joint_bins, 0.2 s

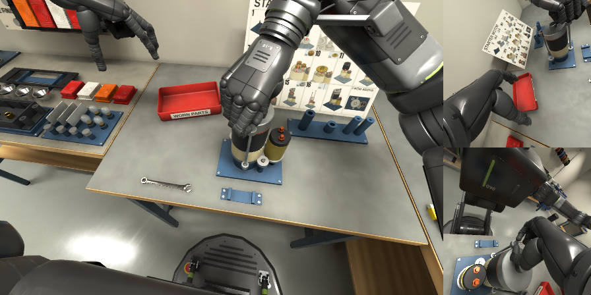R joints 94 16 -60 93 130 -101 -60, 343 7 1018, -11 6 -99, -86 49 12, 2, tips 18 34 107, 18 58 108, 6 44 74, -10 40 66, -22 39 59. L joints 105 66 -63 101 111 -86 -14, 458 277 1064, 0 -1 -100, -57 82 -1, 94, tips 15 8 124, 24 -101 125, 6 -102 125, -10 -41 66, -21 -39 59. Torso joints 196. Base. Camera 140 15 1266, 53 12 -84, 17 -98 -2

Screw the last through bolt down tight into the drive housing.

127 133 129 133 126 135 137 6 128 128 128 128 127 128 128 128 128 128 128 128 128 128 128 128 128 128 128 128 128 128 251 128 128 128 128 128 128 128 128 128 128 128 128 128 128 128 128 128 128 128
